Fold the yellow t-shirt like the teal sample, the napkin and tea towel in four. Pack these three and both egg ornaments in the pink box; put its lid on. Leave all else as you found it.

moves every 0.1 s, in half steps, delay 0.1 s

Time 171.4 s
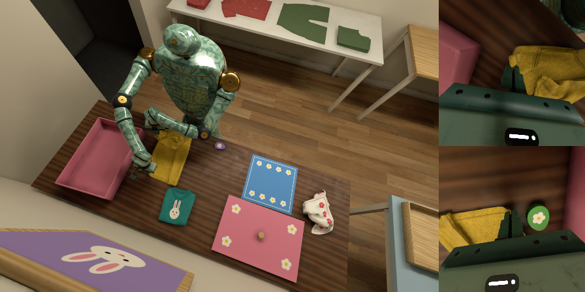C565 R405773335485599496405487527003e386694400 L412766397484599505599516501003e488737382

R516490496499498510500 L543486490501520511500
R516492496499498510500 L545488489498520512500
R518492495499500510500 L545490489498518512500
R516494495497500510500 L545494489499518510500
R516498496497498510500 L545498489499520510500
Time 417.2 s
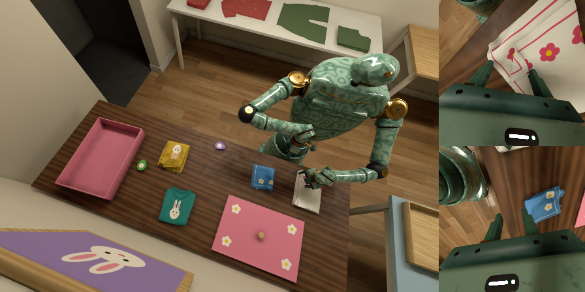C565 R607746354495599486467485407040e541690385 L638776325492598519537520409076e714726325

L494498513
L496498513
hold
hold
hold
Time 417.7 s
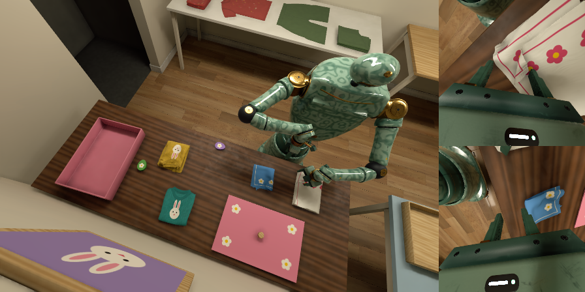C565 R607746354495599486467485407040e541690385 L637776328492598519537520409076e714726325

L498500506
L495500511
L493498515
L495498515
L496500513
L496500513
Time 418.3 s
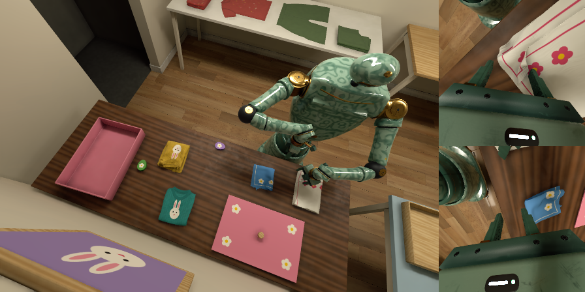C565 R607746354495599486467485407040e541690385 L636776330492598519537520409076e713726326

L493498515
L493498515
L495500515
L496500513
L496500513
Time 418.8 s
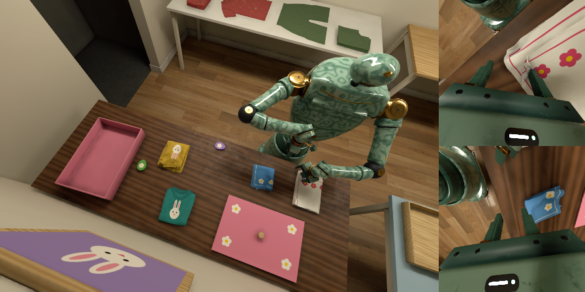C565 R607746354495599486467485407040e541690385 L635776334492598519537520409076e711727326

L494498513
L495498515
L496498513
L497500510
hold
